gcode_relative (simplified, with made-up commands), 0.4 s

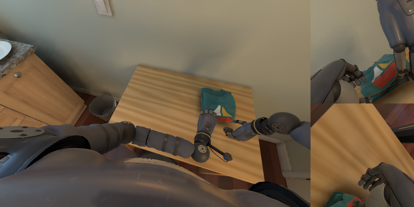R 389 -334 857, 68 14 -72, -73 18 -66, 31, tips 15 24 124, 21 70 125, 4 70 125, -12 70 121, -28 72 109. L 401 -212 858, 60 -21 -77, -77 13 -63, 30, tips 15 -24 125, 21 -69 125, 4 -70 125, -12 -70 121, -28 -72 109. Camera 115 14 1431, 48 11 -87, 22 -98 0

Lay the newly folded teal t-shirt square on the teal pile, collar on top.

T1 G91 G1 X0.4 Y-6.8 Z17.8 A-1.2 B5.6 C-7.3 S30.7
T2 G91 G1 X-1.2 Y5.6 Z17.7 A1.9 B2.9 C-2.3 S30.4
